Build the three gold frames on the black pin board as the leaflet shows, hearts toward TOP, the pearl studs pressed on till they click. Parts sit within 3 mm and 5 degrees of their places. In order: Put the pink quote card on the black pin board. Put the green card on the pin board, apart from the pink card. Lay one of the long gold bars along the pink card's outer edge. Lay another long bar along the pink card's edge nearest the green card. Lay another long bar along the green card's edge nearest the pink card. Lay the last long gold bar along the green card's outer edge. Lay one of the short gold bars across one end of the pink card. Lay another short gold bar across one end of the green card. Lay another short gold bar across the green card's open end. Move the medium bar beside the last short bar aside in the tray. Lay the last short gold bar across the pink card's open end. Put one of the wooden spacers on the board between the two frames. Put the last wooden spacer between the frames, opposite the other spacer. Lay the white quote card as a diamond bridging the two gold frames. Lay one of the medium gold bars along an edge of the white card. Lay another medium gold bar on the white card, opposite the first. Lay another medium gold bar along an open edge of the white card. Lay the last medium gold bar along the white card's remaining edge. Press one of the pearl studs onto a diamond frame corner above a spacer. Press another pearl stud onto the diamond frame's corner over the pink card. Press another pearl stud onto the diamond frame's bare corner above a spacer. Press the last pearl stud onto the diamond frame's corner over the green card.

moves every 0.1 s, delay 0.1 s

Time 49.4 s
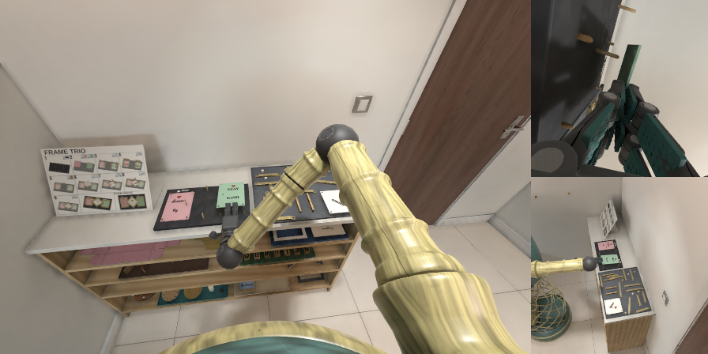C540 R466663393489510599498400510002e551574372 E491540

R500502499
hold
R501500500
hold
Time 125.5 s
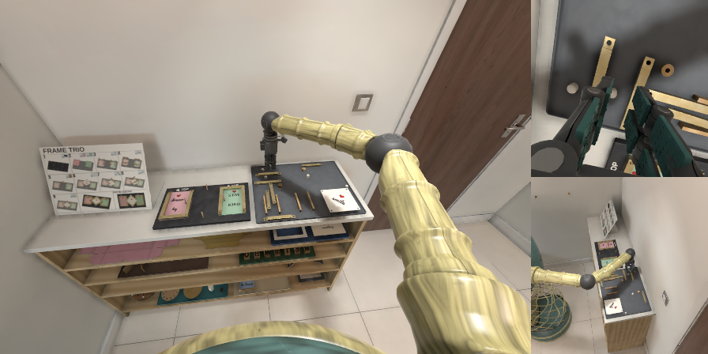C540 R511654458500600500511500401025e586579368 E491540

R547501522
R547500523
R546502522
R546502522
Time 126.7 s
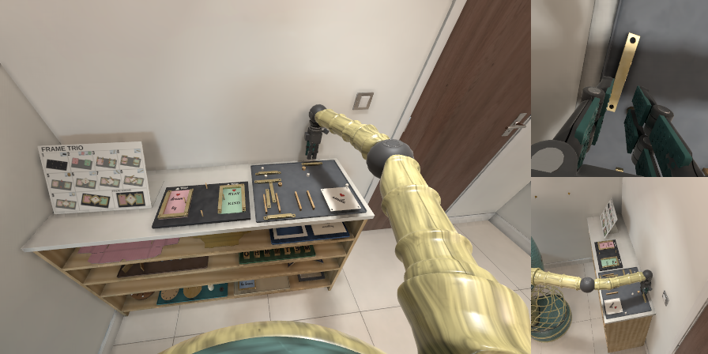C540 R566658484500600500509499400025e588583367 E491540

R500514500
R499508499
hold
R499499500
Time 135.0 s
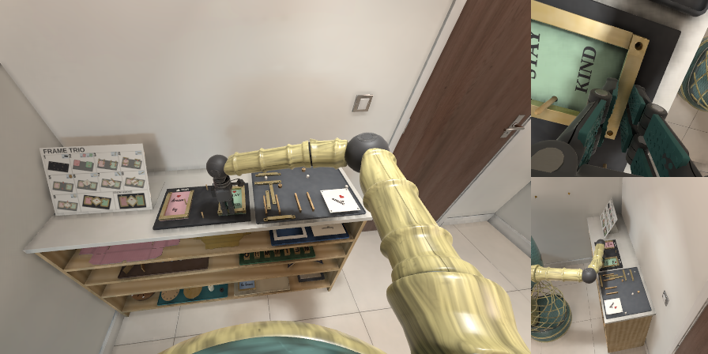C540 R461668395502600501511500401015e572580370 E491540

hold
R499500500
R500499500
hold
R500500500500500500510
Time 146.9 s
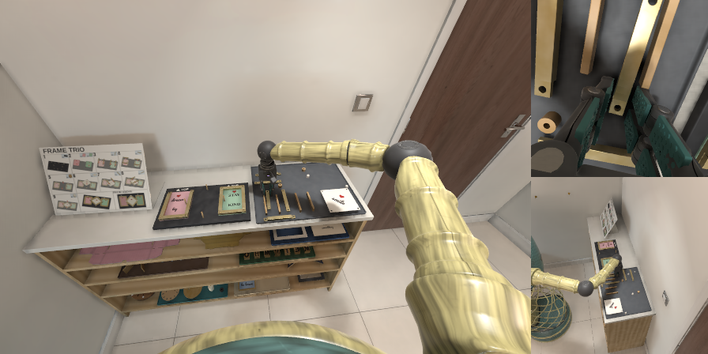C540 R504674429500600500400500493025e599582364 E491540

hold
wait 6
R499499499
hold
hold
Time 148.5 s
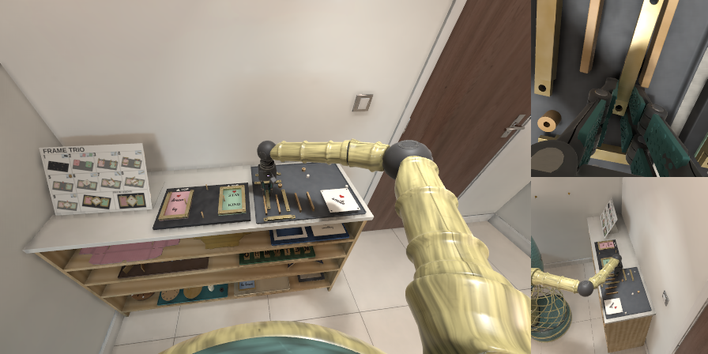C540 R504673429500600501400500493015e599582364 E491540

R502499515
R502500518
R502499519
R501501512
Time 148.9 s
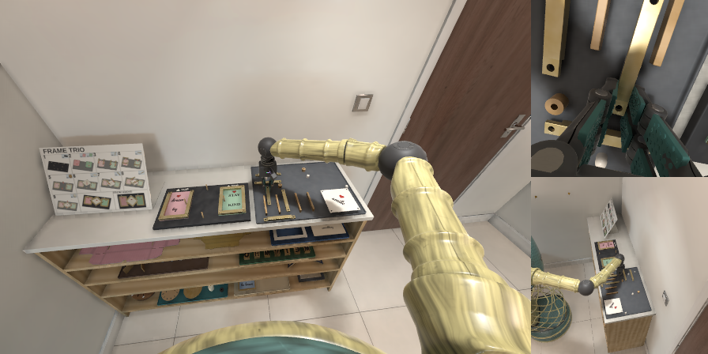C540 R505673435500600500400500493015e596583365 E491540

R500503505
hold
hold
hold
R499499500500500500510
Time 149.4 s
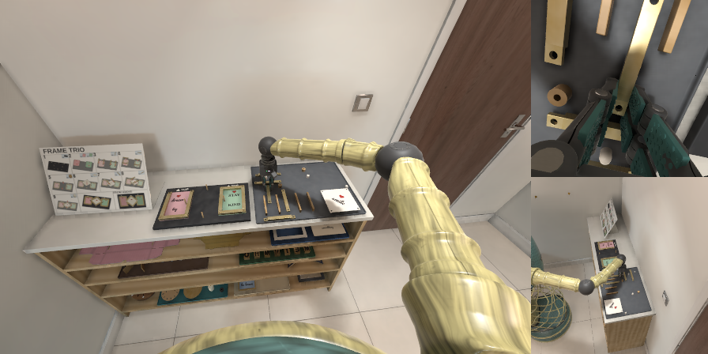C540 R505674438500600500400500493015e594584365 E491540

hold
hold
R500500499
R500497499
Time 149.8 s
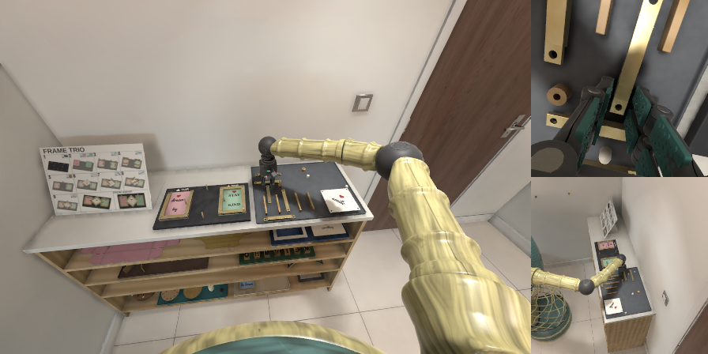C540 R505674438500600500400500493025e594584365 E491540

R500492500
R500488499500500500497
R500488497
R501490491
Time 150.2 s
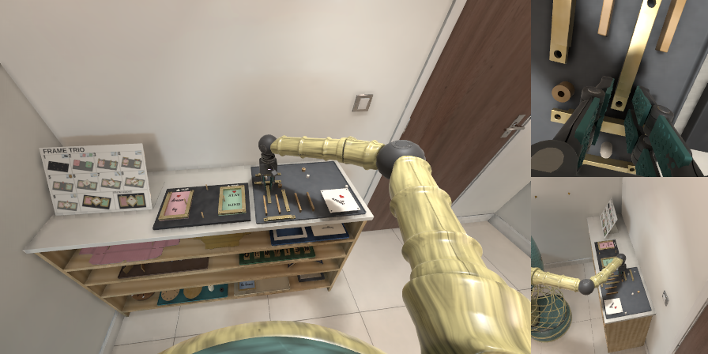C540 R505671438500600501400500493023e595582365 E491540

R502492483
R502493479
R502494482
R501497489
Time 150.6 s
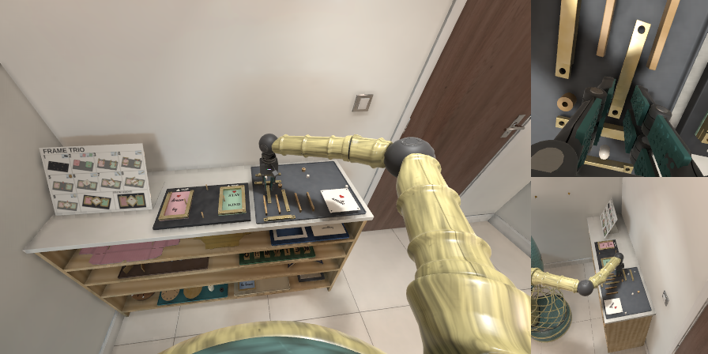C540 R506667432500600501400500493022e600579364 E491540

hold
R500500499
hold
hold
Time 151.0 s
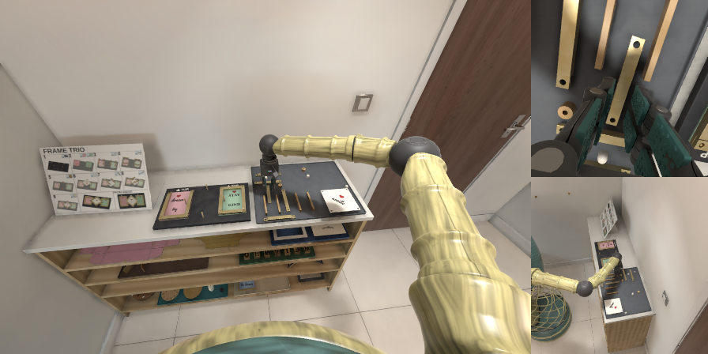C540 R506666429500600501400500493022e601579363 E491540

R499505500
R499510500500499500500
R499512500e499510500
R499512500
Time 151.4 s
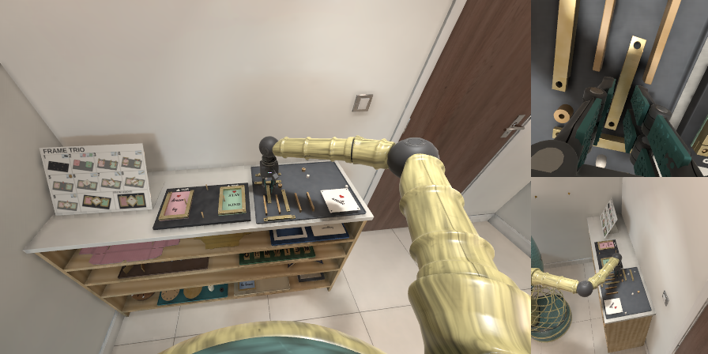C540 R506669429500600500400500493022e601580363 E491540

R499512499
R499509499
R499505500
R500501500
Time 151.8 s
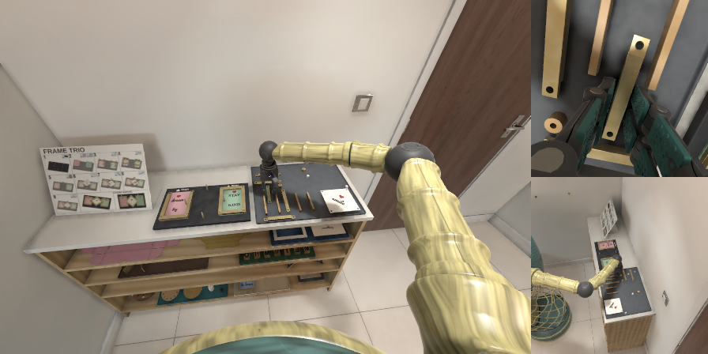C540 R506674429500600500400500492022e600583363 E491540

hold
R500499500500500500478
hold
hold
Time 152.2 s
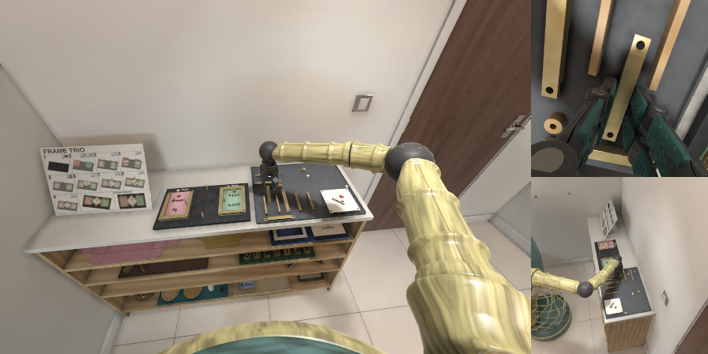C540 R506674429500600500400500492015e600584363 E491540

hold
R499498499
R499493499
R500486500
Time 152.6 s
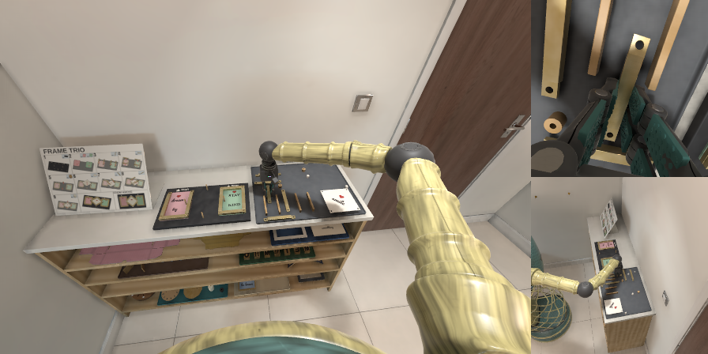C540 R506674429500600500400500492015e600583363 E491540

R500474500
R498464499500501500500
R491464499500504499500
R483472499499507499500
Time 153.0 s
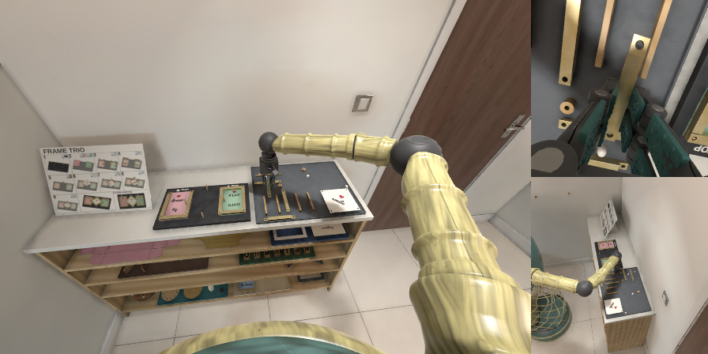C540 R505661429500600501400500494015e602578363 E491540

R472483500499511500500
R464492500499514500500e472499509
R459497499500517500500e468504510
R457499499500518501500
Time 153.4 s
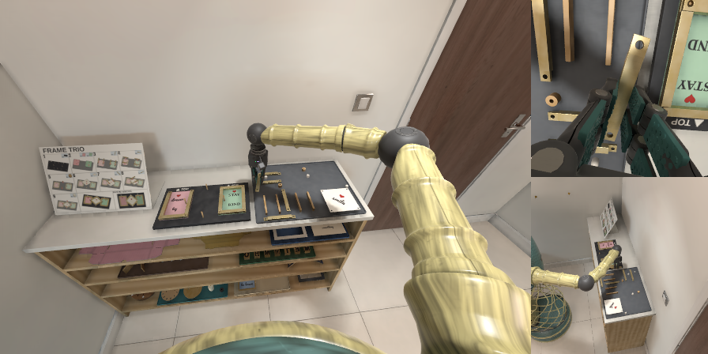C540 R492654429500600499401500512015e593573366 E491540

R456499499500518501500
R456501498500518500500
R455499499500519500500
R455499499500519501500
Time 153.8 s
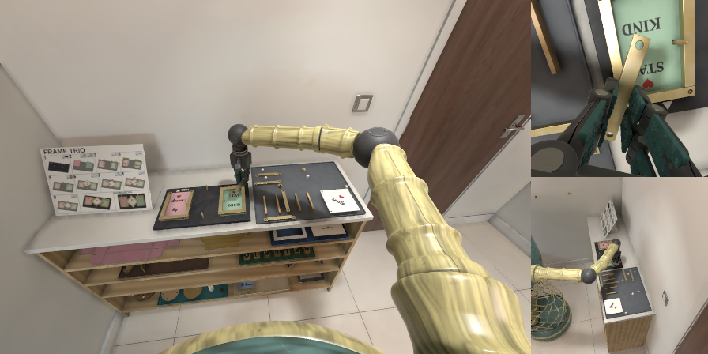C540 R473655429499600499408500540015e577575370 E491540

R455500498500518501500
R455500498500518501500
R455500499500519501500
R457499500501519500500e461506500
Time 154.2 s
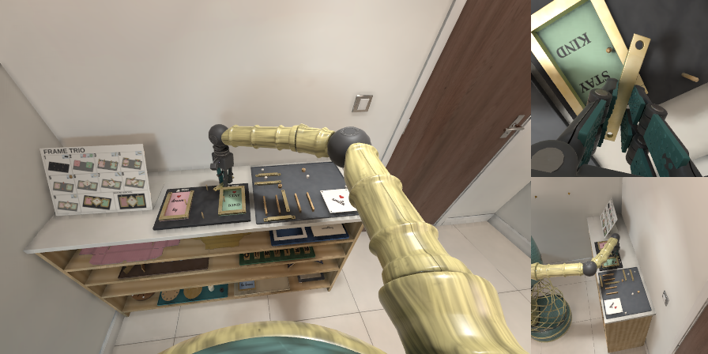C540 R453655428498600498423499564015e559576372 E491540

R458499499501518500500e461506499
R457500498500518501500
R455499499500519501500
R455501499500519501500
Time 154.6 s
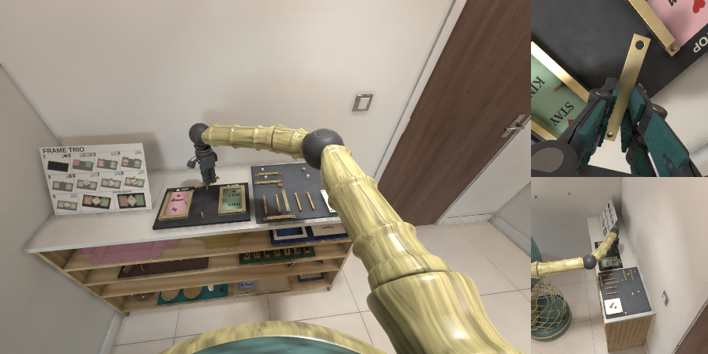C540 R434654428497600499444499583015e541577371 E491540

R455501498500518500500
R457500498500518500500
R458500499501518501500
R461501499501517501500
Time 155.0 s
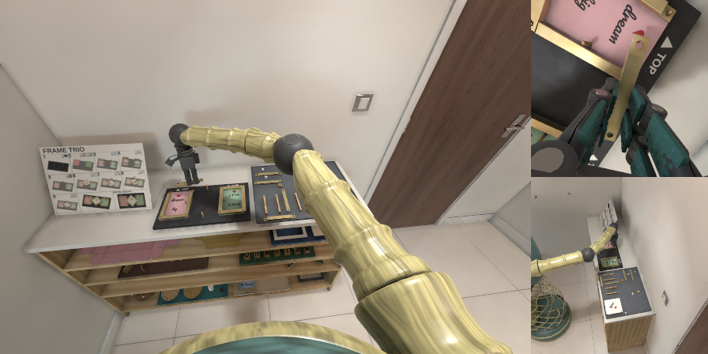C540 R415654428496600499470500595015e520579367 E491540

R469505499501513501500
R478511500501509500500
R488519500500505500500
R494525500
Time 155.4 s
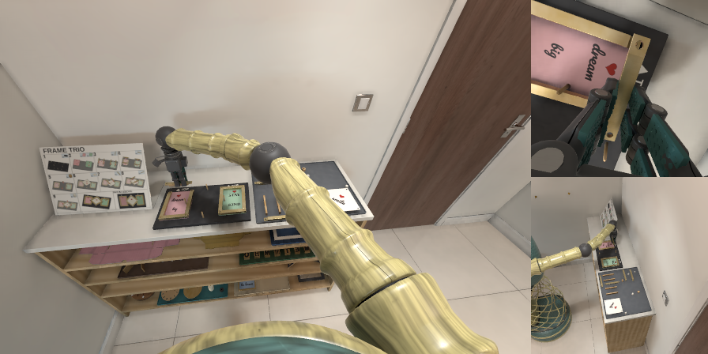C540 R402658428496600500488500599015e504582362 E491540

R498523500
R500516500
R500508499
R501502500
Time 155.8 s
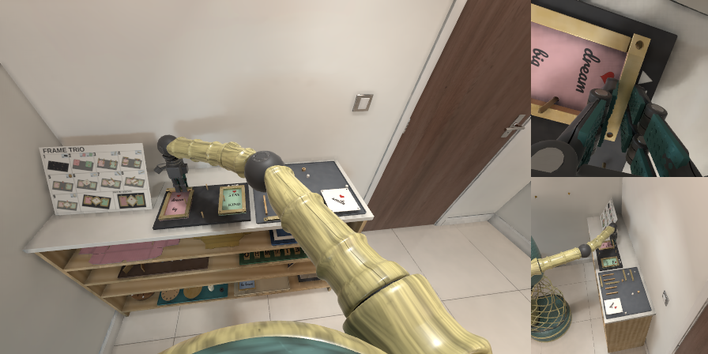C540 R402667428496600500488500599015e500588359 E491540

hold
R501499500500501500500
R500500500
hold
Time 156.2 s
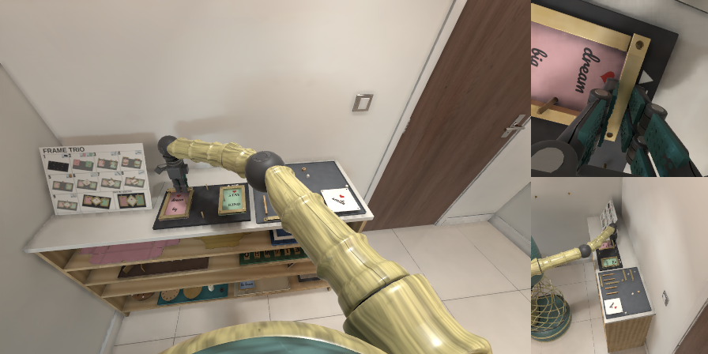C540 R402667428496600500489500599015e501588360 E491540

hold
R501500500
R501500501
R501501501
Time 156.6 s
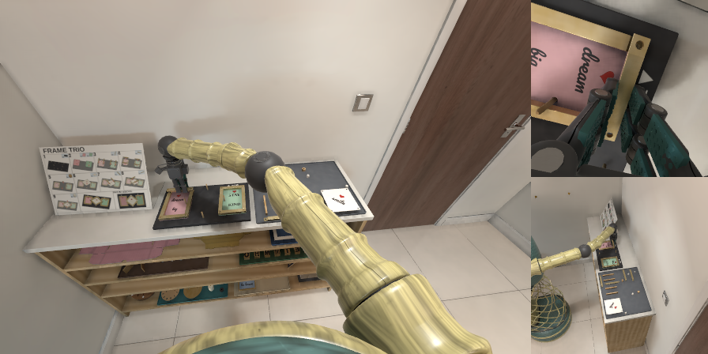C540 R402667428496600500489500599015e501588360 E491540

R500502500
R500503500501500500500
R500504500
R501503500
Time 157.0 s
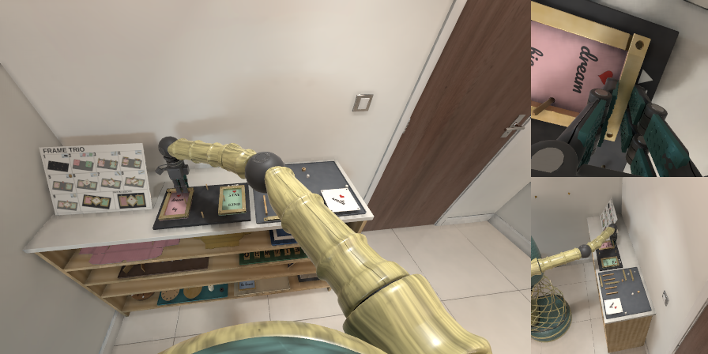C540 R402668428496600501489499599015e501588359 E491540

R502501500
R502501500500500499500
R500502500500500497500
R499504499500500497500
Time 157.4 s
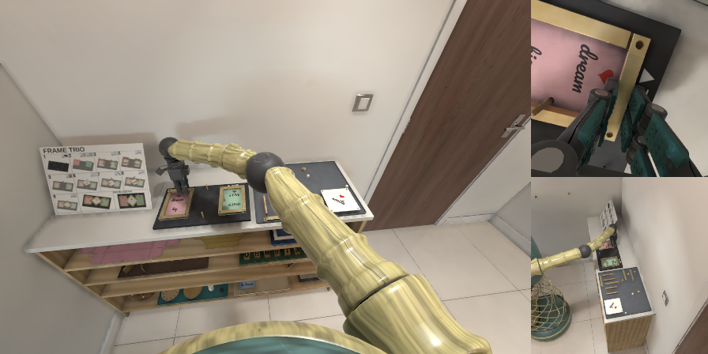C540 R402669428496600501489499599015e501589360 E491540

R499505499501500498500
hold
R500500500500500499500
hold
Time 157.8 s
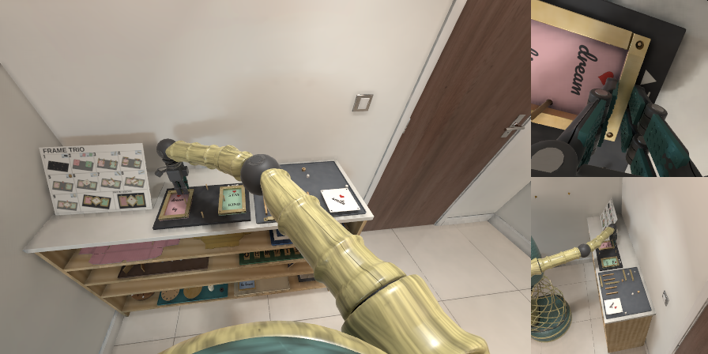C540 R402670428500600501489499599015e498589358 E491540

hold
R500500500500500500510
R500500500500500500507
hold
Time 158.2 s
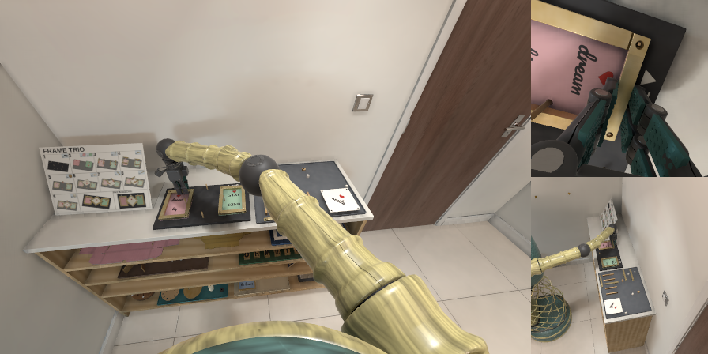C540 R402670428500600501489499599020e497590358 E491540

hold
R500498500
R500493500
R500485500
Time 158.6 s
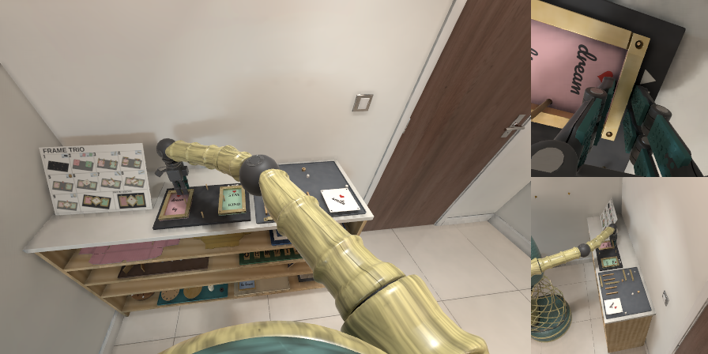C540 R402669428500600501489499599022e497589358 E491540

R501473500
R503465500
R509468502
R517476505500500500507
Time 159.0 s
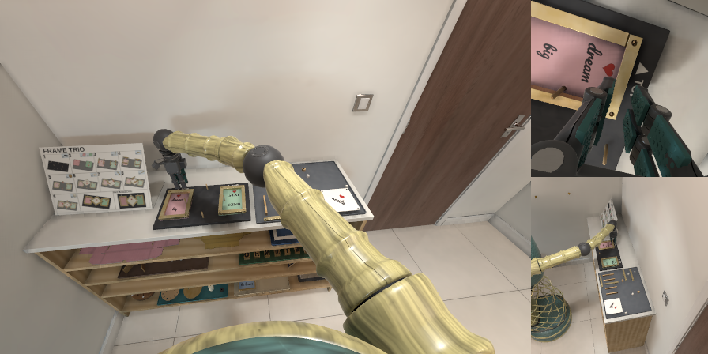C540 R403657428500600501489499599022e500583360 E491540

R530488510
R539496512
R547500514
R552501515
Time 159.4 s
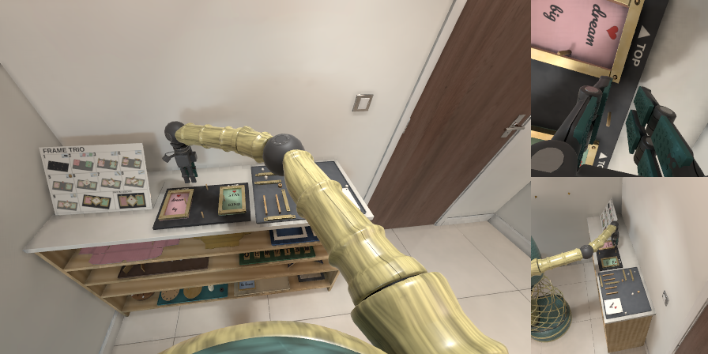C540 R417653432500600502489498599029e513578365 E491540

R553501516499500500500
R554502517
R554502517
R553501516
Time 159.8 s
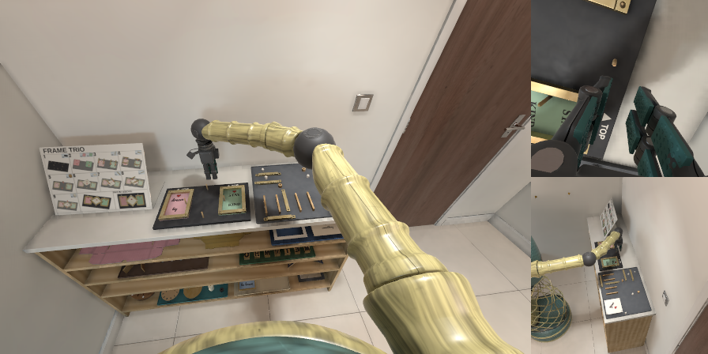C540 R438654439500600501489499599029e535576370 E491540

R553501516e541502504
R553501516
R552502516
R553501516
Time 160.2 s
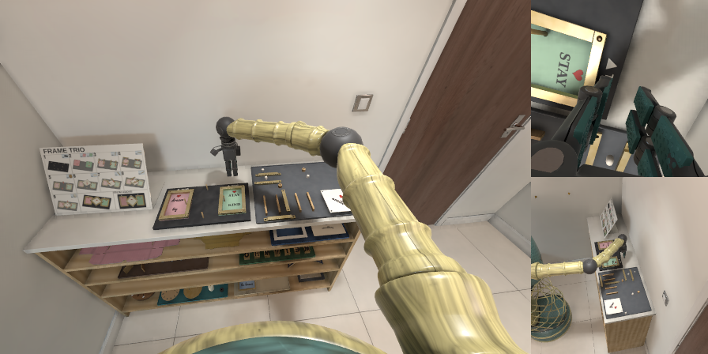C540 R464655446500600501489499599029e554576372 E491540

R553501516
R553501516
R552502516
R552502516
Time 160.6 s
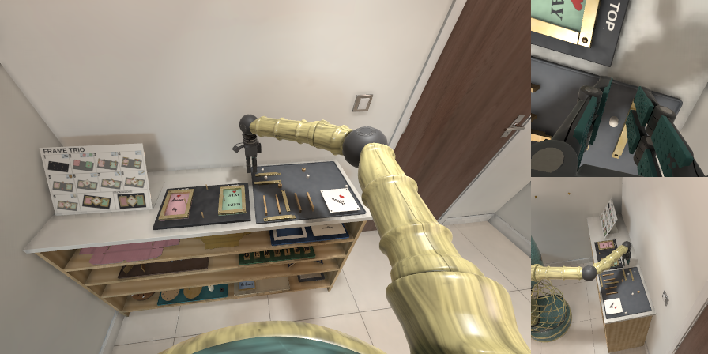C540 R485655453500600501489499599029e570576371 E491540

R552501516
R552501516e529505494
R553501516
R553502516499500500500
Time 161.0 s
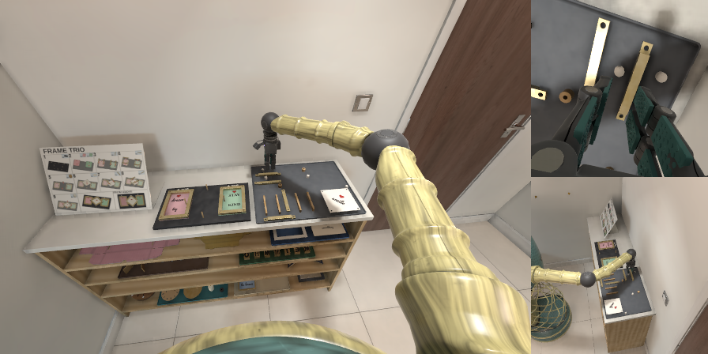C540 R508656460500600501489499599029e583576369 E491540

R552501516
R552502515
R553501515
R552501516
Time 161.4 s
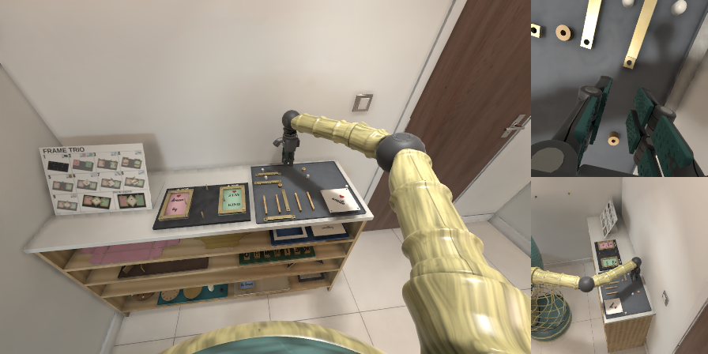C540 R534657467500600500489500599029e593577366 E491540

R547503515
R540506512
R527512508
R514517504
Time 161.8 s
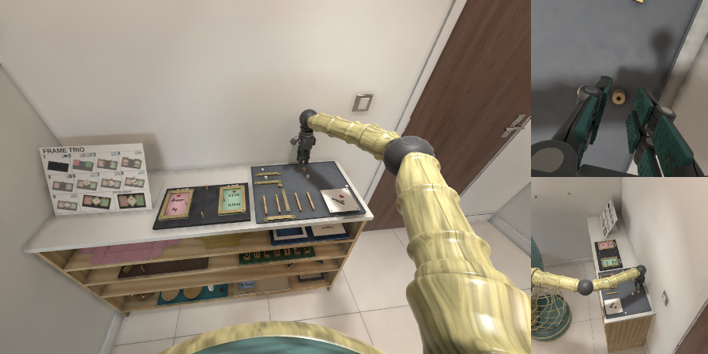C540 R554659473500600500489500599029e598579364 E491540

R505517502
R501514500
R499508499
hold
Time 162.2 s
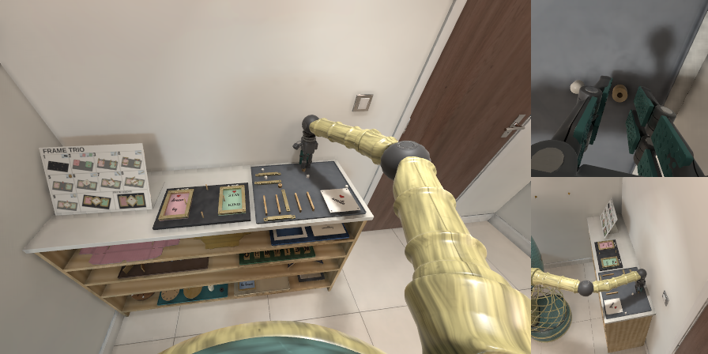C540 R557666474500600500489500599029e598583364 E491540

R499499500
hold
R500500500
R499504500
R499509500
R499512500
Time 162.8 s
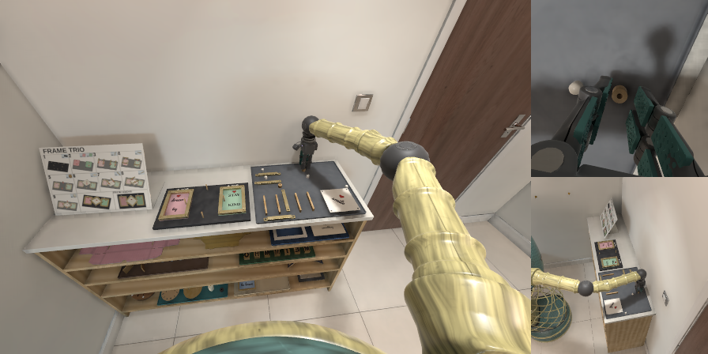C540 R556667474500600500489500599029e597584364 E491540

R500512500
R500511499
R500509499
R500505499
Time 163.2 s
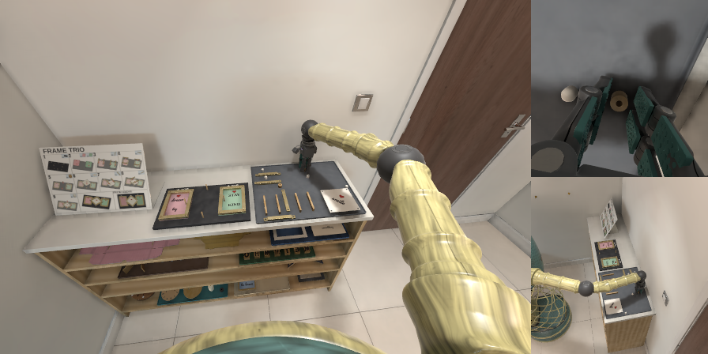C540 R557672474500600500489500599029e596586364 E491540

R499501500
hold
R499499500500500500471
hold
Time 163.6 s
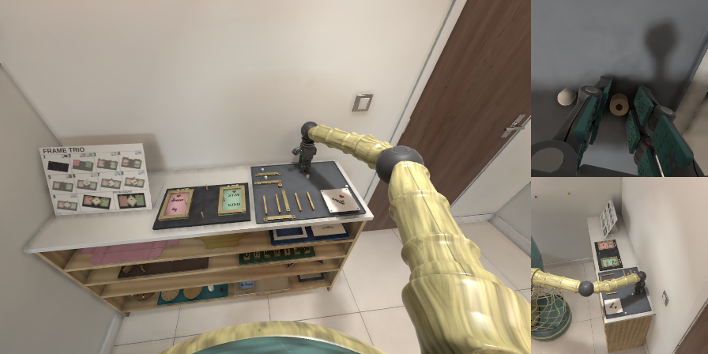C540 R557674474500600500489500599029e596587364 E491540

hold
hold
R500498499
R500493499
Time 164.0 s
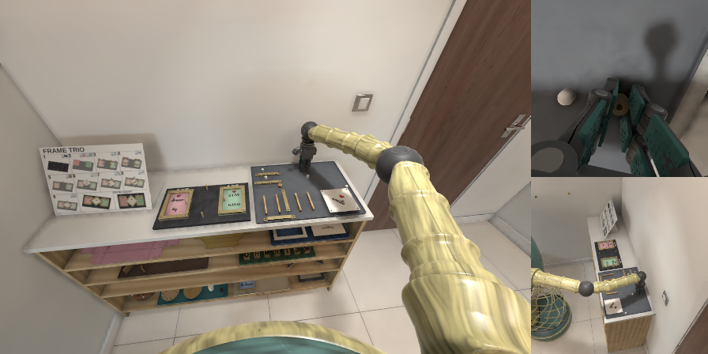C540 R557674474500600500489500599015e596587364 E491540

R500485500
R499473500
R497465498e508484497
R492464496e507484497
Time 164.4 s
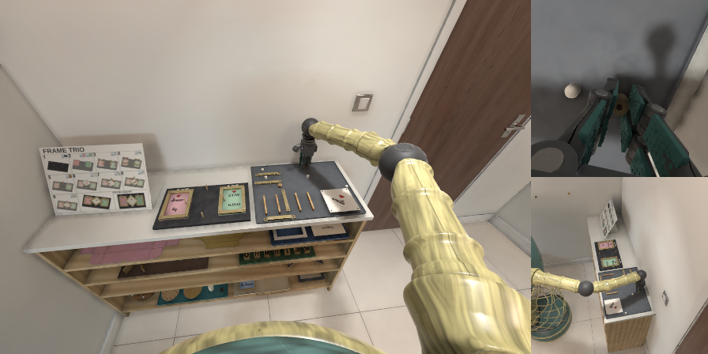C540 R556668474500600500489500599015e597584364 E491540

R484472494e502488499
R471482491
R460491488
R454496485
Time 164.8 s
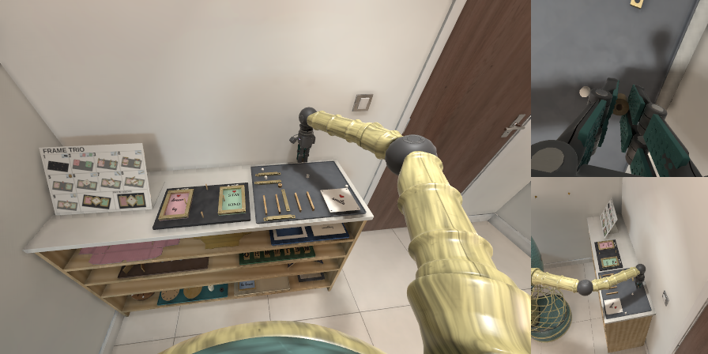C540 R549655472500600500489500599015e598578364 E491540

R451498483
R449498483
R447499483
R448499483
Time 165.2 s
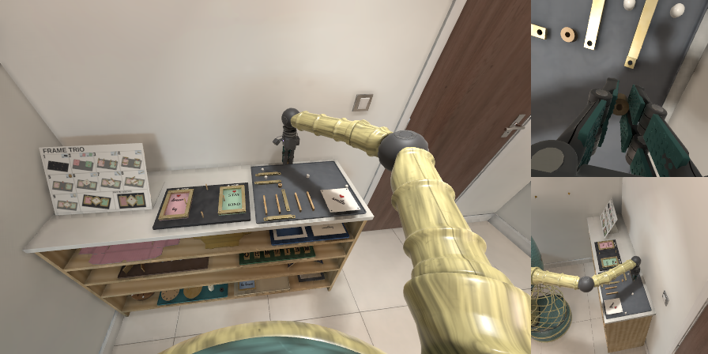C540 R528654465500600500489500599015e592575366 E491540

R448499483
R449499482
R449499482e475502506
R448499483e473502505
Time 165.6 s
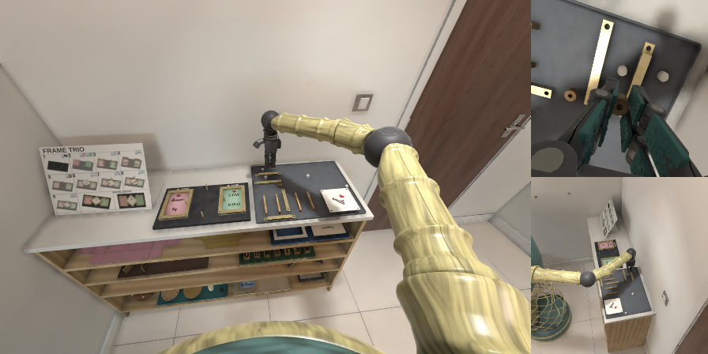C540 R505654458500600500489500599015e583574369 E491540

R448499483e469501506
R449499483e470499504
R449499483501500500500e470500503
R449499483
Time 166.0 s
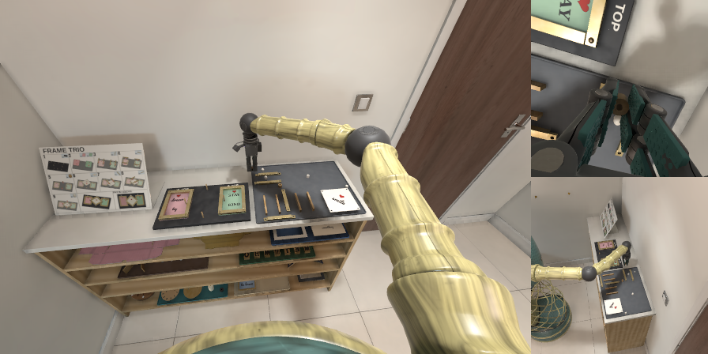C540 R485653451500600500489500599015e570575371 E491540

R449500482
R448499483
R448499483
R448499483
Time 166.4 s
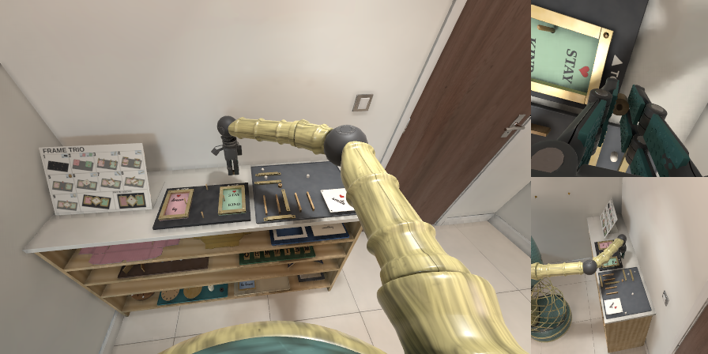C540 R460653443500600501489499599015e554575372 E491540

R450499483
R453500484
R459501486
R471507490
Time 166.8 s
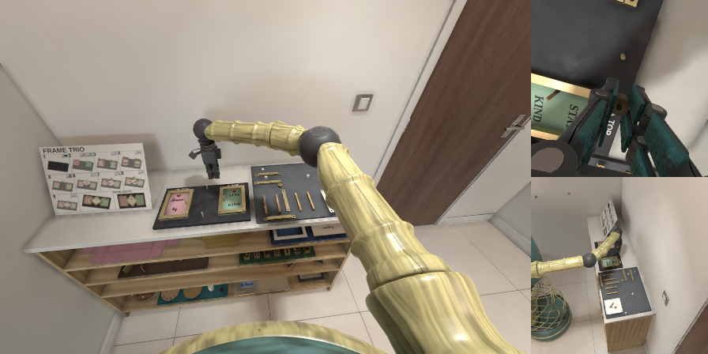C540 R441653437500600500489500599015e536575370 E491540

R484512494
R493514498
R498513499
R500509500
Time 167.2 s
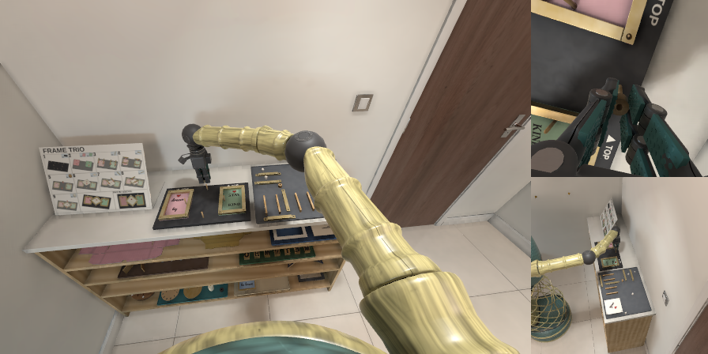C540 R429657433500600501489499599015e528578369 E491540

R500503500
hold
R501499500
hold
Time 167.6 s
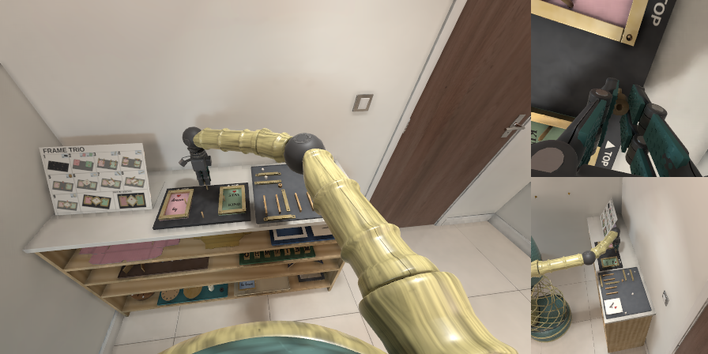C540 R429660433500600501489499599015e528579369 E491540

hold
hold
hold
R501500500
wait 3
